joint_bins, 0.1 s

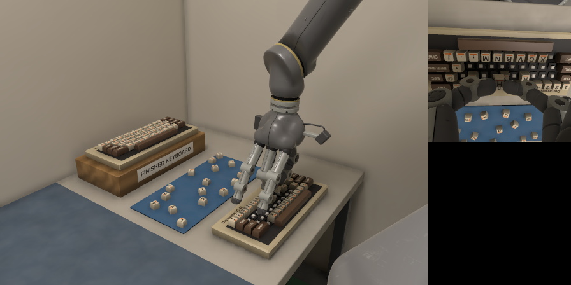R joints 43 37 31 116 -36 42 -115, 513 -121 63, -2 6 -100, -32 95 7, 8, tips 0 -17 158, 30 113 165, 0 15 161, -30 114 165. Torso joints 812. Camera -16 405 497, 76 -51 -41, -56 -83 0

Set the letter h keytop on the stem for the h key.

129 127 128 130 128 126 128 0 128 128 128 128 128 128 128 128 128 128 128 128 128
